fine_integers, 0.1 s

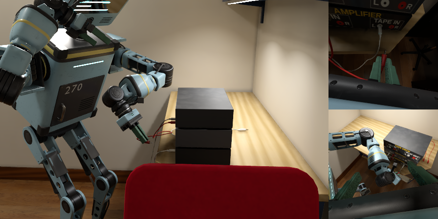R 353 -106 447, 32 70 -63, 94 -33 12, 110. L 492 -41 69, 62 12 -77, 26 -96 6, 11. Base. Camera 1164 -887 551, -53 78 -32, 83 56 -1
35321,-10639,44742,-20150,-15194,-10522,11000,49203,-4145,6907,-28970,-4202,-10421,1068,0,0,0

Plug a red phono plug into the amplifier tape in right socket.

35313,-10660,44732,-20146,-15189,-10521,11000,52233,-5298,6495,-28143,-6308,-10460,44,5,7,1
